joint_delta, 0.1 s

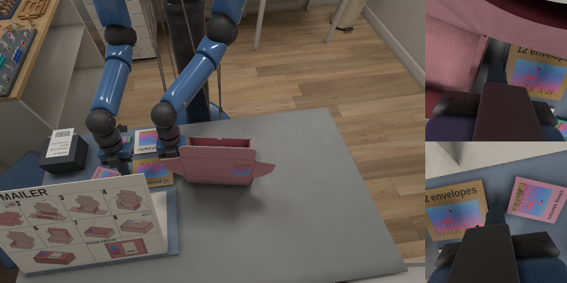R joints 10 1 86 3 -69 -11, 503 -275 30, 31 0 -95, 1 -100 0, 0. L joints -41 21 59 -13 -67 45, 503 -94 30, 30 1 -95, 0 -100 -1, 0. Torso joints 796. Base. Camera 843 8 761, -50 4 -86, 13 99 -2

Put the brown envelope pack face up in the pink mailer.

R492499494498508508501 L495512474497514509501 B500500500
